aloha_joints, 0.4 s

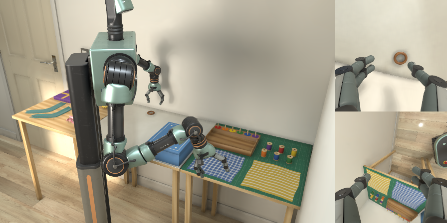R joints -11 12 128 10 -91 -153, 434 -268 1030, 42 0 -91, -85 34 -40, 92, tips 0 -55 146, 12 54 147, -12 54 147. L joints -26 68 58 86 -57 -57, 238 714 912, 0 -1 -100, -94 35 0, 73, tips 0 46 146, 12 -44 147, -12 -45 147. Torso joints 896. Base. Camera 148 -1288 1819, 8 89 -44, 100 -9 0
[-0.451, 1.182, 1.007, 1.509, -0.992, -0.991, 0.58, 0.000, 0.046, 0.146, 0.012, -0.044, 0.147, -0.012, -0.045, 0.147, -0.196, 0.214, 2.228, 0.175, -1.581, -2.666, 0.73, 0.000, -0.055, 0.146, 0.012, 0.054, 0.147, -0.012, 0.054, 0.147, 0.896, 0.000, 0.000, 0.000]

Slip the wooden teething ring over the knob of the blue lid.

[-0.368, 1.142, 0.824, 1.526, -1.014, -1.215, 0.58, 0.000, 0.045, 0.146, 0.012, -0.044, 0.147, -0.012, -0.044, 0.147, -0.197, 0.216, 2.228, 0.176, -1.580, -2.665, 0.73, 0.000, -0.055, 0.146, 0.012, 0.054, 0.147, -0.012, 0.054, 0.147, 0.896, 0.000, 0.000, 0.000]
